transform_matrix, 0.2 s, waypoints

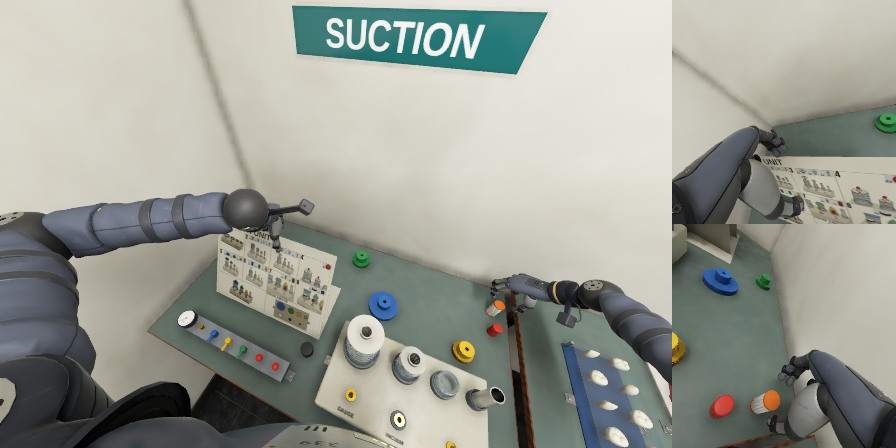R 532 -454 857, 0 0 -100, 67 74 0, 46, tips 15 16 124, 24 77 126, 6 77 125, -10 40 66, -21 39 60. L 480 240 1082, 0 0 -100, -94 -34 0, 64, tips 15 -7 125, 24 -86 125, 6 -86 125, -10 -41 66, -21 -39 60. Base. Camera 129 15 1541, 67 13 -73, 19 -98 0
right matrix: -0.738 0.675 0.003 0.532 0.675 0.738 0.000 -0.454 -0.002 0.003 -1.000 0.857; gripper: 0.046; thumb: 0.015 0.016 0.124; index: 0.024 0.077 0.126; middle: 0.006 0.077 0.125; ring: -0.010 0.040 0.066; little: -0.021 0.039 0.060
left matrix: 0.343 -0.939 0.001 0.480 -0.939 -0.343 -0.002 0.240 0.002 0.000 -1.000 1.082; gripper: 0.064; thumb: 0.015 -0.007 0.125; index: 0.024 -0.086 0.125; middle: 0.006 -0.086 0.125; ring: -0.010 -0.041 0.066; little: -0.021 -0.039 0.060
base: 0.000 0.000 0.000

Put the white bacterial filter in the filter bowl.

right matrix: -0.738 0.675 0.003 0.535 0.675 0.738 0.000 -0.455 -0.003 0.002 -1.000 0.839; gripper: 0.047
left matrix: 0.343 -0.939 0.001 0.480 -0.939 -0.343 -0.002 0.241 0.002 0.000 -1.000 1.082; thumb: 0.015 -0.007 0.124; middle: 0.006 -0.087 0.125; little: -0.021 -0.039 0.059
